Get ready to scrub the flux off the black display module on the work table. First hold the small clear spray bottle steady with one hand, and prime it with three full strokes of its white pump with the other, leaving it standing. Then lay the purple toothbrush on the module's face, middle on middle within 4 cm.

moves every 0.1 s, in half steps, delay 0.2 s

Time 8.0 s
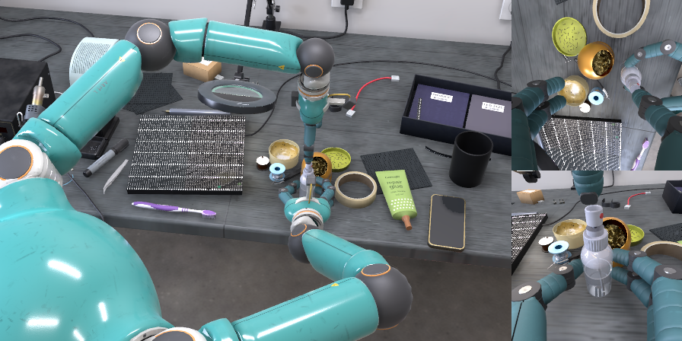C544 R520793539505531595600500495028t500478645i512523647m488523647e540736424 L522771550502598517486517403074t500548647i512457647m488457647e446706541

L500542502
L501538504
hold
hold
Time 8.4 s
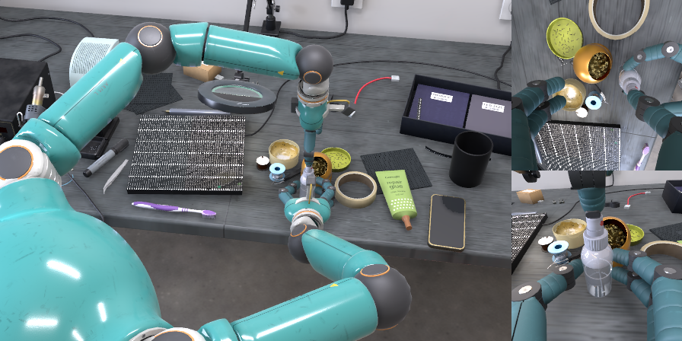C544 R520794539505531595600500495028t500478645i512523647m488523647e540736424 L523774550503599516486516402068t500542644i512457647m488457647e447708542

Lt500503502
L497528505
L499514504t500504502
L500496506t500505502
L499484504
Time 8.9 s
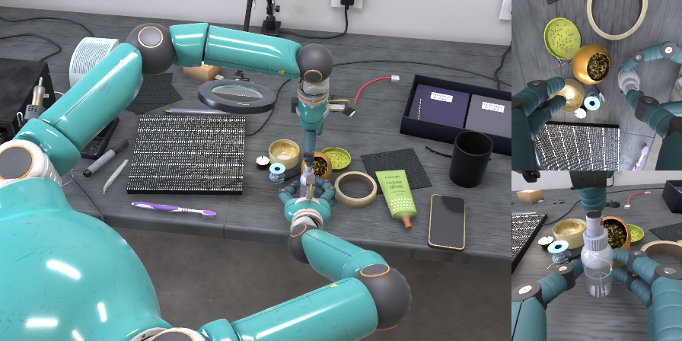C544 R520794539505531595600500495028t500478645i512523647m488523647e540736424 L523775550503599514486514402067t500542644i512457647m488457647e447708542

L499480502t500504501
L500484500
L500494500t500499500
L500512500t500498499
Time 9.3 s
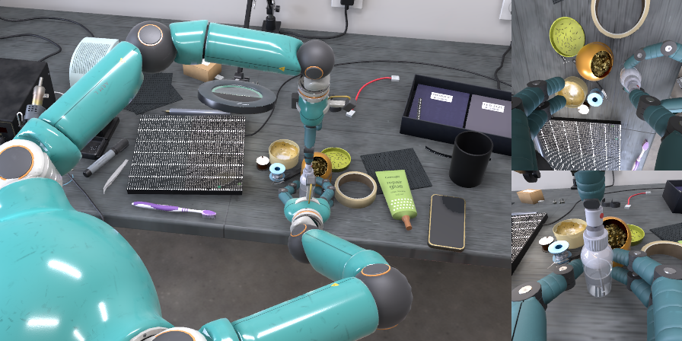C544 R520794540505531595600500495028t500478645i512523647m488523647e540736424 L522771550502599516486517402072t500546646i512457647m488457647e447706541

L500528502
L500538500
L500542500
L500536502
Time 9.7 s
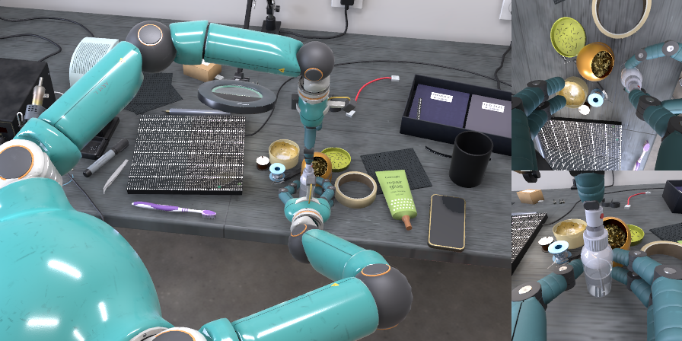C544 R520794539505531595600500495028t500478645i512523647m488523647e540736424 L522773550502598517486517403070t500544645i512457647m488457647e447707541

hold
L500532506t500503502
Lt500504502
L498528507t500496502i500504500m500504500
